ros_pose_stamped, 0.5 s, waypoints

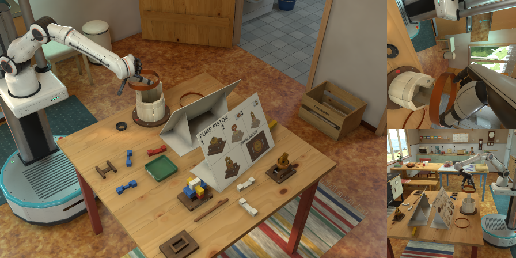R 543 460 273, -1 74 -68, -99 -7 -7, 73, tips 22 7 179, 22 141 178, 9 61 105, -14 57 94, -30 56 85. Base. Camera 2011 -389 1464, -58 46 -68, 62 78 0
pose: {position: {x: 0.5431, y: 0.4601, z: 0.2732}, orientation: {x: -0.680, y: 0.613, z: 0.271, w: 0.297}}
gripper: {position: 0.0734}
thumb: {thumb_x: 0.0220, thumb_y: 0.0067, thumb_z: 0.1791}
index: {index_x: 0.0217, index_y: 0.1414, index_z: 0.1784}
middle: {middle_x: 0.0092, middle_y: 0.0615, middle_z: 0.1054}
ring: {ring_x: -0.0142, ring_y: 0.0572, ring_z: 0.0937}
little: {little_x: -0.0301, little_y: 0.0556, little_z: 0.0850}
base: {forward: 0.0000, left: 0.0000, turn_left: 0.000}

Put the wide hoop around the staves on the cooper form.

pose: {position: {x: 0.5258, y: 0.4974, z: 0.2422}, orientation: {x: -0.639, y: 0.646, z: 0.305, w: 0.285}}
gripper: {position: 0.1357}
thumb: {thumb_x: 0.0219, thumb_y: -0.0383, thumb_z: 0.1653}
index: {index_x: 0.0224, index_y: 0.1827, index_z: 0.1566}
middle: {middle_x: 0.0092, middle_y: 0.0621, middle_z: 0.1047}
ring: {ring_x: -0.0143, ring_y: 0.0573, ring_z: 0.0935}
little: {little_x: -0.0297, little_y: 0.0558, little_z: 0.0843}
